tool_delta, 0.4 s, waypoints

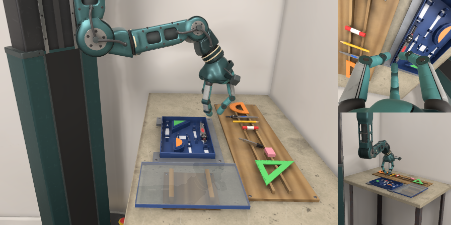R 139 356 818, -1 100 0, -99 -1 11, 23, tips 0 -19 153, 17 10 153, -17 10 153. Base. Camera 427, 1 41 91, 100 -2 0

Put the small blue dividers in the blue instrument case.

R400402506498504551501t500500500i500500500m500500500
